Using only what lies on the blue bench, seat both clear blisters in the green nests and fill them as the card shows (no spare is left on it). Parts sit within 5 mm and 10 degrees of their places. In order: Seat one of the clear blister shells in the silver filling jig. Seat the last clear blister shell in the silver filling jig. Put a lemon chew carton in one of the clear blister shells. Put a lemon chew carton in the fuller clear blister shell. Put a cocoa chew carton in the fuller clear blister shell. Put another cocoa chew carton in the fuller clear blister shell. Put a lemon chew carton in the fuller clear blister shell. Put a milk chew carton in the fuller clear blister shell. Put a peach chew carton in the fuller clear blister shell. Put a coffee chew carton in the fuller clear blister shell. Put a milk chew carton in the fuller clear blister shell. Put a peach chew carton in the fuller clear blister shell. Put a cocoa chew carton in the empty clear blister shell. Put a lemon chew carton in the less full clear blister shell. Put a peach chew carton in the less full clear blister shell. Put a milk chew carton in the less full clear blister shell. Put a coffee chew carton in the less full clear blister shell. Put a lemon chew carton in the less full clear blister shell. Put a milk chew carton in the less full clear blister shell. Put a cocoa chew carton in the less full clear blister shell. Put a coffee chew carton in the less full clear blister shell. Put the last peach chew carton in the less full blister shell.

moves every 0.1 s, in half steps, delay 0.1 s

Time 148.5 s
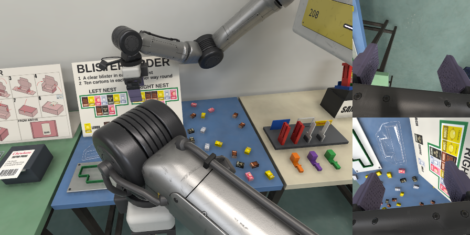C539 R463593403500600500493500600094e529575443 L493583286500600500507500400094e557545237

hold
R500496500 L500496500
R500488500e500488500 L500488500e500488500
R500478500e500476500 L500478500e500476500
R498468499e500466500 L500468500e500466500
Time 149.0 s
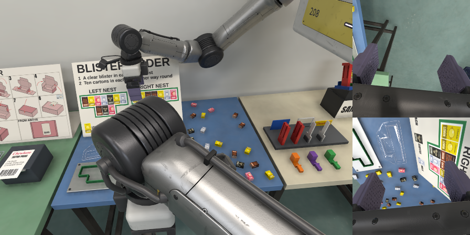C539 R463592403500600500493500600094e529574443 L493581286500600500507500400094e557544237

R500460500e500462500 L500458500e500462500
R500448500e497456500 L500448500e498456499
R500448500e497456500 L500450500e498456499
R500458500e500458500 L498458499e500460500
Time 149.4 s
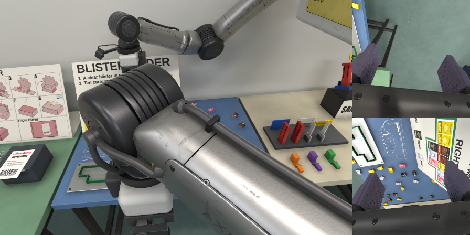C539 R463581403500600500493500600094e529566443 L493571286500600500507500400094e557536237

R500460500e500458500 L500458500e500458500
R500458500e500458500 L500458500e500456500
R500458500e500458500 L500460500e500458500
R500458500e501458498 L500460500e500458500
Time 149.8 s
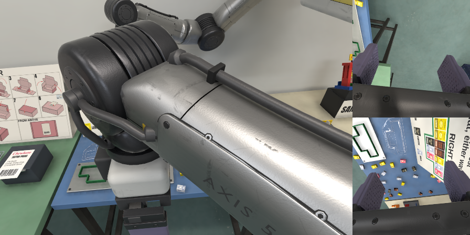C539 R463574403500600500493500600094e529557443 L493563286500600500507500400094e557527237

R500458500e500458500 L500458500e500458500
R500460500e500458500 L500458500e500460500
R500458500e500458500 L500458500e500458500
R500458500e500458500 L500458500e500458500
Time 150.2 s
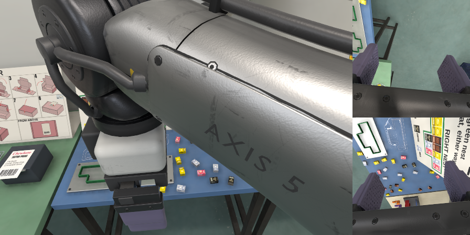C539 R463564403500600500493500600094e529548443 L493553286500600500507500400094e557518237

R500458500e500458500 L500458500e500458500
R500460500e500458500 L500460500e500458500
R500460500e500458500 L500460500e500458500
R500458500e500458500 L500458500e500458500
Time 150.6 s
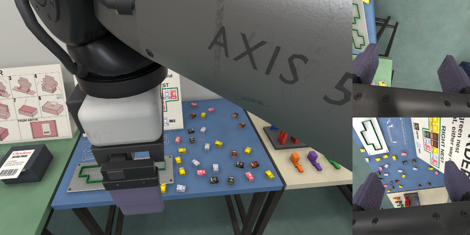C539 R463555403500600500493500600094e529539443 L493544286500600500507500400094e557509237

R500458500e500458500 L500458500e500458500
R500458500e500458500 L500460500e500458500
R500464500e501460498 L500464500e502460501
R500474500e503464500 L500472500e502466501
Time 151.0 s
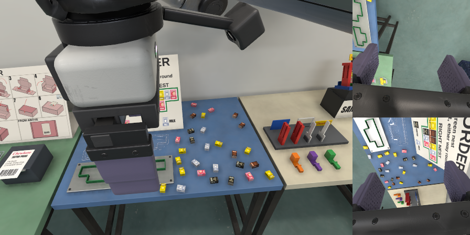C539 R463546403500600500493500600094e529530443 L493536286500600500507500400094e557500237

R500486500e503478500 L500484500e502480501
Le500494500
hold
L500498500
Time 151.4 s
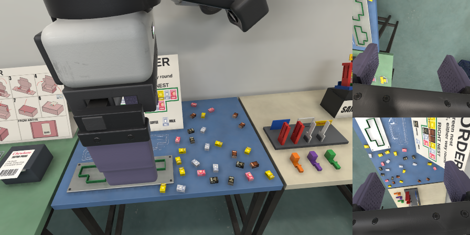C539 R463543403500600500493500600094e529525443 L493533286500600500507500400094e557495237

hold
hold
L518510500500508500500
L538522498500516500500
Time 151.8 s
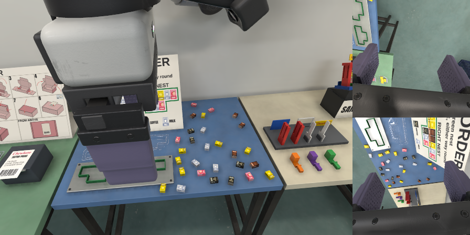C539 R463543403500600500493500600094e529525443 L493533286500600500506500400094e557495237

L564536496500524500500
L579546496500530500500
L593552495500536500500
L596554495500538500500
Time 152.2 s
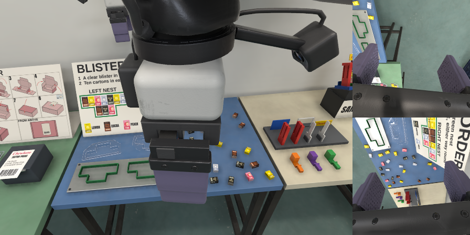C539 R463543403500600500493500600094e529525443 L507541286500600500487500401094e566495232

L596556495500538500500
L596556495501538498500
L596556495501538498500
L597554493500538500500
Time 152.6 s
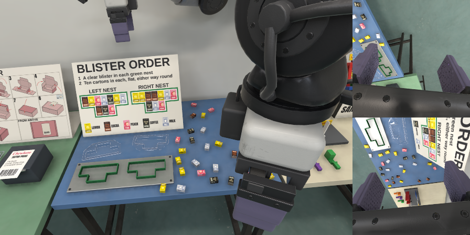C539 R463543403500600500493500600094e529525443 L528553285500600500460500409094e581493226

L599556494500540500500
L598554496500538500500
L592552496498536499500
L586548494498534499500
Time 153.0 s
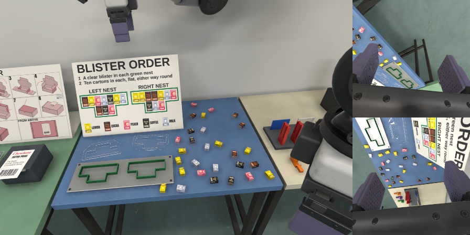C539 R463543403500600500493500600094e529525443 L549565284500600500435500424094e592489222

L569540496501528498500
L549528497501520498500
L524514499500510500500
L508504499
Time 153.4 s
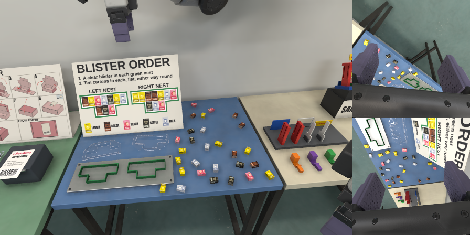C539 R463543403500600500493500600094e529525443 L562573283500600500422500437094e598487221

hold
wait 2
R503502497
R508508494
R518520491500498503500
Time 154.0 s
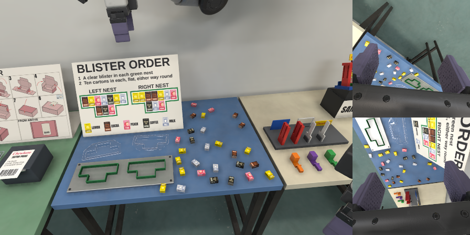C539 R463543403500600500493500600094e529525443 L562573283500600500422500437094e598487221

R526530488499496504500e529528496
R534538484500494506500e542536491
R544544479499494507500e550542490
R552550479498494509500e560548491
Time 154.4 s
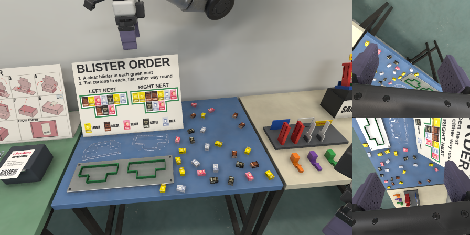C539 R469549400497600500491500600094e535530442 L562573283500600500422500437094e598487221

R561552478498492509500e572552490
R570550476497492510500e581552487
R577548476497494510500e591550488 L500500500
R582546480497496510500e600548487
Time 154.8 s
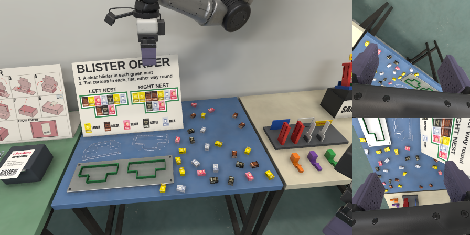C539 R481560396490599498485501599094e550541440 L562573283500600500422500437094e598487221

R586538481495498512500e607544485
R591530485497498513500e614538486
R589522491497500513500e617528486
R588514495497502513500e618520484
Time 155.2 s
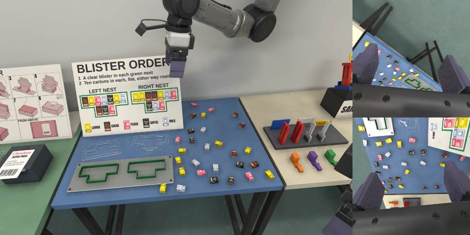C539 R500568392482598495483502599094e572550437 L562573283500600500422500437094e598487221

R585506501497504513500e617512486
R583500507498504512500e612506488
R576494512499506510500e607498488
R571490515501508508500e598492489
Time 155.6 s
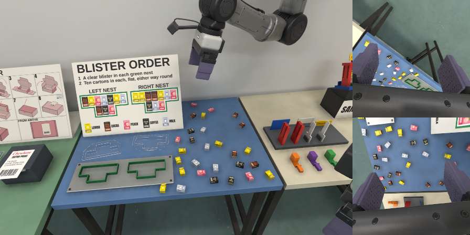C539 R518569392472596493485503599094e597553434 L562573283500600500422500437094e598487221

R562486516501506508500e590488490
R554486517502506507500e579486490
R545486517502506507500e567484491
R537486515503506505500e555486494
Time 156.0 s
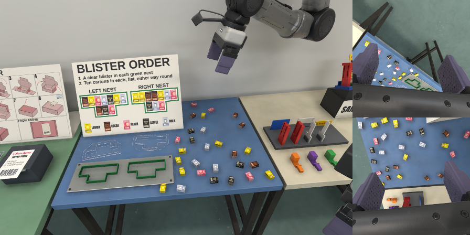C539 R532566396466594495490502599094e616551432 L562573283500600500422500437094e598487221

R528488513502504504500e542488494
R518492510e528492495
R510496506502502501500e514496499
hold
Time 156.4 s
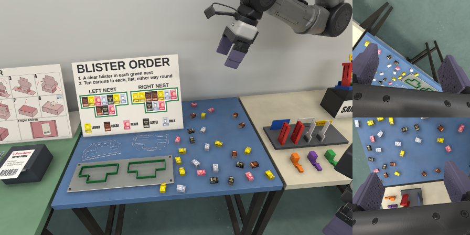C539 R538564399463593497492501600094e626548431 L562573283500600500422500437094e598487221

hold
hold
hold
B501500496
B502500489
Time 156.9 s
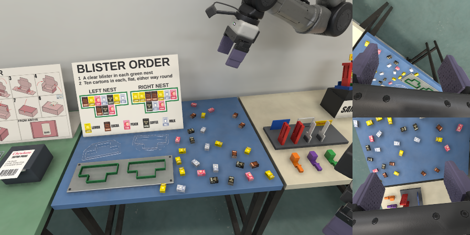C539 R538564399463593498493500600094e626548431 L562573283500600500422500437094e598487221

B504500481
B505500475
B507500469
B509500462
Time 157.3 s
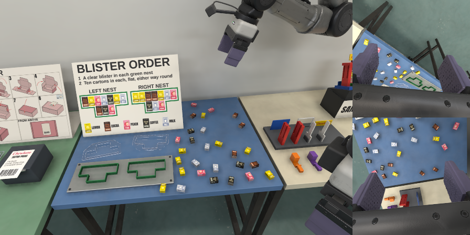C539 R538564402462593499498500600094e628548430 L557573285500600500419500441094e589487222

B510501455
B512502450
B513502444
B515502439
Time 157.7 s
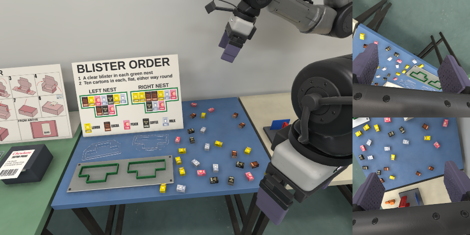C539 R539564410463593504511500599094e631548427 L542573292500600500412500452094e566487225

B516503434
B518505430
B519507426
B520508422
